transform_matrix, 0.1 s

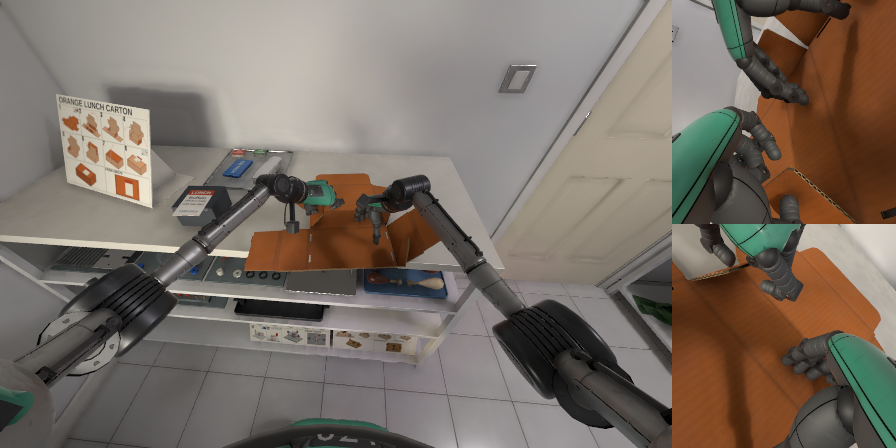R 592 -56 921, -8 7 -99, 90 44 -4, 89, tips 15 -5 124, 22 99 126, 4 99 126, -12 100 122, -28 98 105. L 641 72 940, 46 2 -89, -29 95 -13, 21, tips 16 -22 106, 17 -72 108, 6 -44 74, -10 -40 66, -21 -39 60. Base. Head 3 43. Camera 91 5 1426, 71 4 -70, 6 -100 0
right matrix: -0.434 0.897 -0.081 0.592 0.896 0.439 0.067 -0.056 0.096 -0.044 -0.994 0.921; gripper: 0.089; thumb: 0.015 -0.005 0.124; index: 0.022 0.099 0.126; middle: 0.004 0.099 0.126; ring: -0.012 0.100 0.122; little: -0.028 0.098 0.105
left matrix: -0.839 -0.286 0.462 0.641 -0.314 0.949 0.019 0.072 -0.444 -0.129 -0.887 0.940; gripper: 0.021; thumb: 0.016 -0.022 0.106; index: 0.017 -0.072 0.108; middle: 0.006 -0.044 0.074; ring: -0.010 -0.040 0.066; little: -0.021 -0.039 0.060
base: 0.000 0.000 0.000
head: 0.058 0.752

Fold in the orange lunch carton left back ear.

right matrix: -0.432 0.894 -0.117 0.590 0.896 0.440 0.057 -0.057 0.103 -0.080 -0.991 0.911; gripper: 0.092; thumb: 0.015 -0.006 0.125; middle: 0.004 0.103 0.127; little: -0.027 0.100 0.105
left matrix: -0.839 -0.287 0.462 0.644 -0.315 0.949 0.018 0.057 -0.443 -0.130 -0.887 0.921; index: 0.016 -0.072 0.108; ring: -0.010 -0.040 0.065
